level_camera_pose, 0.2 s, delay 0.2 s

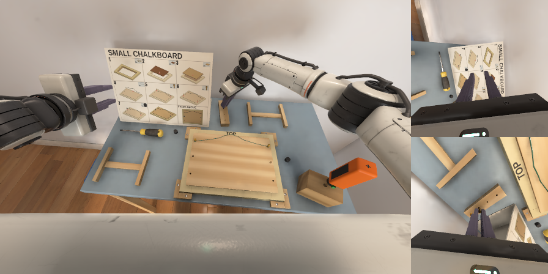R 90 510 515, -20 95 24, -75 1 -66, 8. L -295 318 362, 1 52 85, 1 -85 52, 30. Base. Head 0 57. Camera 569, 0 84 55, 100 0 0
R522627379480595524425501434008 L426580340501552585501415552030 B500500500 E500500

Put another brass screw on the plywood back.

R531625360474595519447503415000
